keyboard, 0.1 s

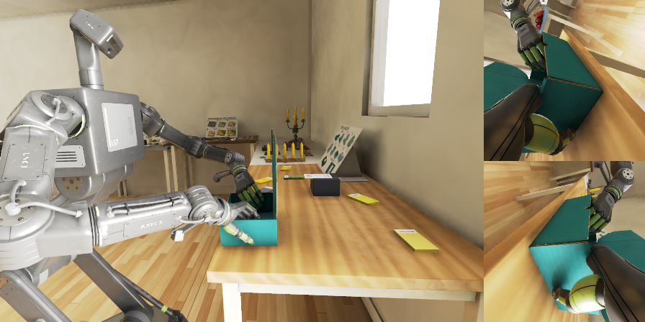R 9 333 637, 63 77 10, -2 -12 99, 6, tips 19 40 124, 21 60 124, 4 61 124, -12 60 122, -27 63 109. L 28 338 871, 49 84 -22, 16 16 97, 5, tips 16 -38 124, 21 -57 124, 4 -58 124, -13 -58 121, -30 -60 110. Base. Camera 360, -1 18 98, 100 4 0

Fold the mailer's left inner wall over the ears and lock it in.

R> x6 L> d1 r1 l3 x5 thumb -1 2 1 index 0 -2 1 middle 0 -1 1 ring 0 -1 1
